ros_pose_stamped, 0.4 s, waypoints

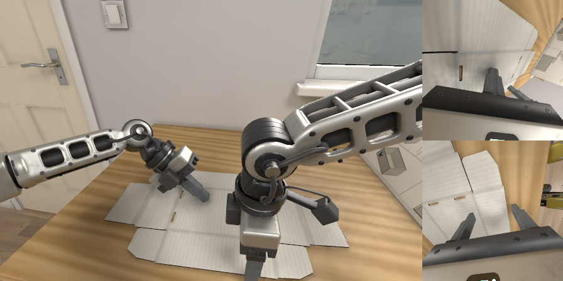R 348 -58 811, 5 0 -100, -99 9 -5, 80. L 484 34 797, -9 -70 -71, -7 -71 70, 0. Base. Camera 130 3 1144, 88 3 -48, 4 -100 0
right_pose: {position: {x: 0.3479, y: -0.0575, z: 0.8112}, orientation: {x: -0.674, y: 0.738, z: -0.020, w: 0.018}}
right_gripper: {position: 0.0803}
left_pose: {position: {x: 0.4841, y: 0.0342, z: 0.7968}, orientation: {x: 0.924, y: -0.049, z: -0.031, w: 0.378}}
left_gripper: {position: 0.0000}
base: {forward: 0.0000, left: 0.0000, turn_left: 0.000}

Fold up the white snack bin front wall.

right_pose: {position: {x: 0.3488, y: -0.0575, z: 0.7992}, orientation: {x: -0.674, y: 0.739, z: -0.019, w: 0.018}}
left_pose: {position: {x: 0.4801, y: 0.0341, z: 0.7758}, orientation: {x: 0.925, y: -0.048, z: -0.034, w: 0.375}}
base: {forward: -0.0001, left: 0.0000, turn_left: 0.000}
